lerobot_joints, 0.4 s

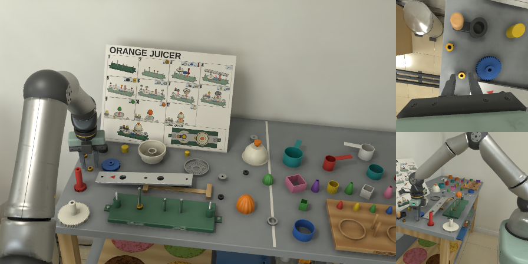R joints -4 43 2 91 -2 46 -9, 612 49 27, 0 0 -100, 26 -97 0, 30. Torso joints 532. Base. Camera -473 -351 990, 81 4 -59, 9 -99 5
{"j1.pos": -3.6, "j2.pos": 43.3, "j3.pos": 1.9, "j4.pos": 90.7, "j5.pos": -1.9, "j6.pos": 45.9, "j7.pos": -8.5, "grip.pos": 27, "t1.pos": 532.1, "forward.pos": 0.0, "left.pos": 0.0, "turn_left.pos": 0.0}

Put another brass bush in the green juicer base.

{"j1.pos": -3.6, "j2.pos": 44.5, "j3.pos": 2.0, "j4.pos": 90.8, "j5.pos": -2.1, "j6.pos": 44.6, "j7.pos": -8.9, "grip.pos": 27, "t1.pos": 532.1, "forward.pos": 0.0, "left.pos": 0.0, "turn_left.pos": 0.0}
